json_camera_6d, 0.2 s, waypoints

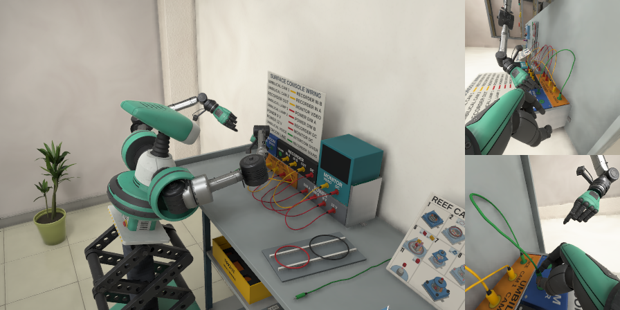R 157 -32 1963, 53 50 69, -61 -34 71, 0, tips 12 37 124, 16 59 126, 7 44 66, -10 42 59, -21 41 53. L 9 -137 2085, 68 50 53, -36 -40 84, 13, tips 15 -27 124, 15 -67 125, 6 -43 74, -10 -41 66, -21 -39 59. Base. Camera 948, 0 -90 -43
{"right": {"position": [0.157, -0.032, 1.963], "rotation": [-0.591, 0.797, -0.124, -0.611, -0.342, 0.714], "gripper": 0.000, "thumb": [0.012, 0.037, 0.124], "index": [0.016, 0.059, 0.126], "middle": [0.007, 0.044, 0.066], "ring": [-0.010, 0.042, 0.059], "little": [-0.021, 0.041, 0.053]}, "left": {"position": [0.009, -0.137, 2.085], "rotation": [-0.636, 0.766, 0.096, -0.357, -0.402, 0.844], "gripper": 0.013, "thumb": [0.015, -0.027, 0.124], "index": [0.015, -0.067, 0.125], "middle": [0.006, -0.043, 0.074], "ring": [-0.010, -0.041, 0.066], "little": [-0.021, -0.039, 0.059]}, "base": [0.000, 0.000, 0.000]}

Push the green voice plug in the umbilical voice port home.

{"right": {"position": [0.156, -0.032, 1.963], "rotation": [-0.609, 0.787, -0.103, -0.579, -0.352, 0.735], "gripper": 0.000, "thumb": [0.014, 0.043, 0.123], "index": [0.016, 0.053, 0.124], "middle": [0.007, 0.044, 0.065], "ring": [-0.010, 0.042, 0.059], "little": [-0.021, 0.041, 0.053]}, "left": {"position": [0.009, -0.137, 2.085], "rotation": [-0.636, 0.766, 0.096, -0.356, -0.402, 0.844], "gripper": 0.013, "thumb": [0.015, -0.027, 0.125], "index": [0.015, -0.067, 0.125], "middle": [0.006, -0.044, 0.074], "ring": [-0.010, -0.040, 0.066], "little": [-0.021, -0.040, 0.058]}, "base": [0.000, 0.000, 0.000]}
